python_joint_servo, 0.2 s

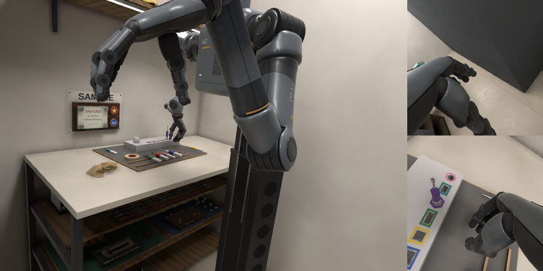R joints 11 113 -115 101 -44 0 -64, 16 -611 82, 39 -3 -92, -89 -27 -37, 18, tips 17 30 123, 25 65 125, 6 64 125, -13 40 66. L joints 6 19 22 144 29 -115 5, 421 358 384, 1 0 -100, -100 0 -1, 96, tips 17 13 122, 29 -106 123, 6 -107 125, -18 -107 121. Torso joints 806. Base. Camera 502 704 402, -46 -87 -20, -89 44 11
right.servo_j([0.199, 1.968, -2.000, 1.754, -0.771, 0.008, -1.109])
right.gripper.move(0.018)
right.move_thumb(0.017, 0.030, 0.123)
right.move_index(0.025, 0.065, 0.125)
right.move_middle(0.006, 0.064, 0.125)
right.move_ring(-0.013, 0.040, 0.066)
left.servo_j([0.109, 0.331, 0.376, 2.510, 0.501, -2.012, 0.086])
left.gripper.move(0.096)
left.move_thumb(0.017, 0.013, 0.122)
left.move_index(0.029, -0.106, 0.123)
left.move_middle(0.006, -0.107, 0.125)
left.move_ring(-0.018, -0.107, 0.121)
torso.move(0.806)
base.move(0.000, 0.000, 0.000)

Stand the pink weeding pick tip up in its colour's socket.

right.servo_j([0.202, 1.995, -1.853, 1.737, -1.060, 0.319, -0.884])
right.move_thumb(0.017, 0.029, 0.123)
right.move_index(0.025, 0.064, 0.125)
left.move_index(0.029, -0.106, 0.124)
